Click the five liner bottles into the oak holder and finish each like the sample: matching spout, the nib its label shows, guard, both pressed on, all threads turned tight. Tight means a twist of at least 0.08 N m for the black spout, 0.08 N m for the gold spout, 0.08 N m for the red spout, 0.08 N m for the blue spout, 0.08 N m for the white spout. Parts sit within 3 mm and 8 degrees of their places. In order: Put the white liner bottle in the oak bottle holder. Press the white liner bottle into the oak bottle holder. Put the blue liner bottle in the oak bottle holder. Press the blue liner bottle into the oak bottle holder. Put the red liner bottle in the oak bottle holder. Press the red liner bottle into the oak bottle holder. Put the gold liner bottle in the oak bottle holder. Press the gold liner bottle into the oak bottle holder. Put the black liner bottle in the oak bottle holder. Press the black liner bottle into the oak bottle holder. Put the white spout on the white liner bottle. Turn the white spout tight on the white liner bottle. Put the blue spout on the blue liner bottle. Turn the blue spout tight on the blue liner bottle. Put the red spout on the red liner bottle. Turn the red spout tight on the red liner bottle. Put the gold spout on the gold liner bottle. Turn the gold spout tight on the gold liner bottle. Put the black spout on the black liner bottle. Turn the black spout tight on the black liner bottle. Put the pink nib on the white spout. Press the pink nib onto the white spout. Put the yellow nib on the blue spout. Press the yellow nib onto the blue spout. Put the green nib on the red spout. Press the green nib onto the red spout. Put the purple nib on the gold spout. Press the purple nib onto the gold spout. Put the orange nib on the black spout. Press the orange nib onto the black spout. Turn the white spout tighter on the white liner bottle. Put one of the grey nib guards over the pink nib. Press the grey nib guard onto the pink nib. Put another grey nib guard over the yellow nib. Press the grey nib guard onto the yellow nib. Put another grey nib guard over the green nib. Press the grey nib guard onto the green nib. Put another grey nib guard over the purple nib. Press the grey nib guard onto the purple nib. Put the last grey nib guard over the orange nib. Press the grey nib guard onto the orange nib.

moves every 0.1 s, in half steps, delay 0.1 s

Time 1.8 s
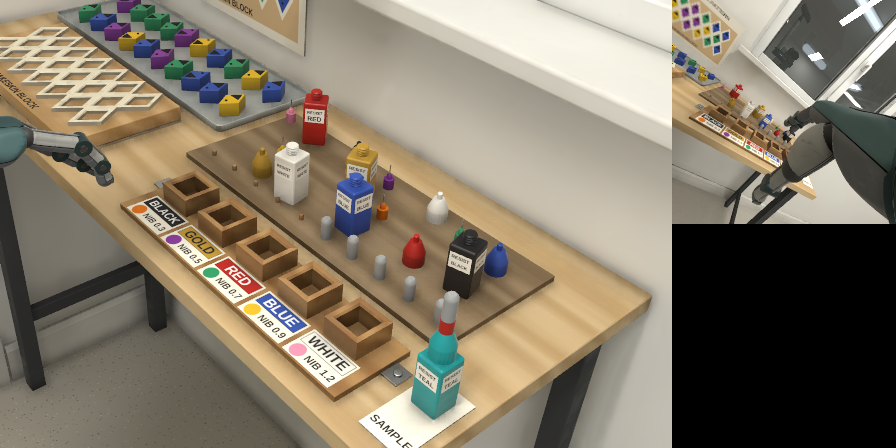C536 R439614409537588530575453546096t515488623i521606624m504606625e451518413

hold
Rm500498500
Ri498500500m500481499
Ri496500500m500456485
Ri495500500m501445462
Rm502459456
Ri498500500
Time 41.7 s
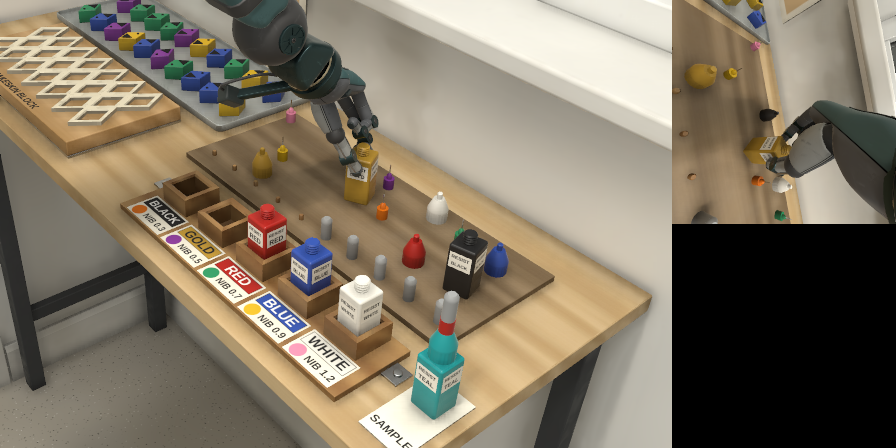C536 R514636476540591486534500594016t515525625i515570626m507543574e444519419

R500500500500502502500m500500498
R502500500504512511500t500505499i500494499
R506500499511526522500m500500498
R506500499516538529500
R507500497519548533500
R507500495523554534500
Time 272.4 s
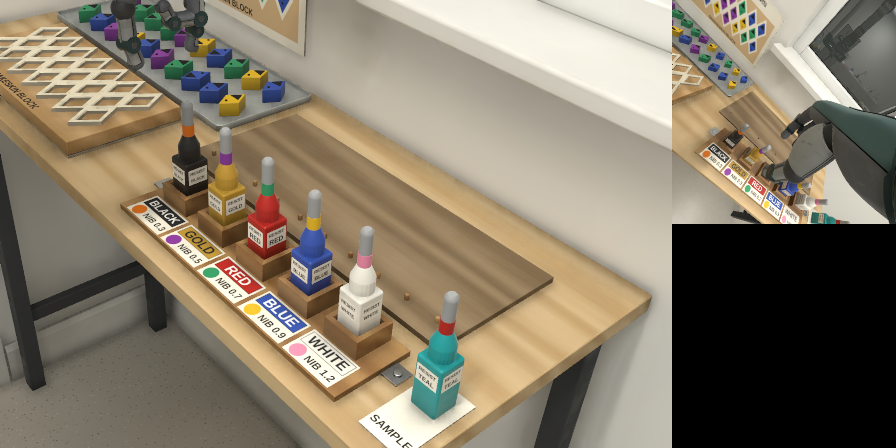C536 R461592448500600500571500570032t516514625i515579626m507543574e408466390

done
